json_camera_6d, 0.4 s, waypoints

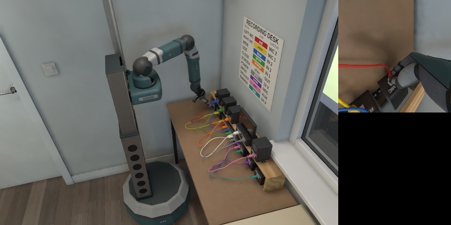R 320 -61 1978, 75 63 20, -14 -14 98, 0, tips 17 40 123, 19 60 125, 6 45 63. Base. Camera 1219, -9 -79 -60
{"arm": {"position": [0.320, -0.061, 1.978], "rotation": [-0.642, 0.766, 0.022, -0.137, -0.143, 0.980], "gripper": 0.000, "thumb": [0.017, 0.040, 0.123], "index": [0.019, 0.060, 0.125], "middle": [0.006, 0.045, 0.063]}, "base": [0.000, 0.000, 0.000]}

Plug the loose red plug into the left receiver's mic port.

{"arm": {"position": [0.324, -0.061, 1.979], "rotation": [-0.640, 0.768, 0.025, -0.134, -0.143, 0.981], "gripper": 0.000, "thumb": [0.019, 0.062, 0.113], "index": [0.020, 0.035, 0.115], "middle": [0.006, 0.045, 0.063]}, "base": [0.000, 0.000, 0.001]}
